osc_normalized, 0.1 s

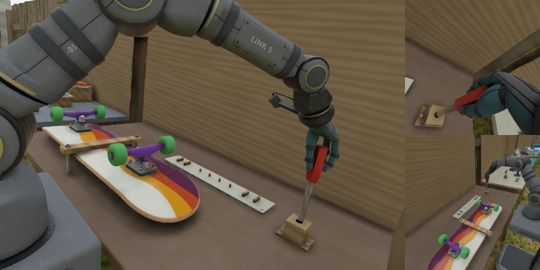R 585 -258 202, 0 0 -100, 90 -43 0, 23, tips 12 24 106, 18 60 107, 3 60 107. Base. Camera 33 -398 377, 72 64 -28, 68 -72 14

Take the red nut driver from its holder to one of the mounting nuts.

[-0.001, 0.001, 0.003, 0.000, 0.000, 0.000, 0.79, 0.000, 0.000, 0.000, 0.000, 0.000, 0.000, 0.000, 0.000, 0.000, 0.000, 0.000, 0.000]
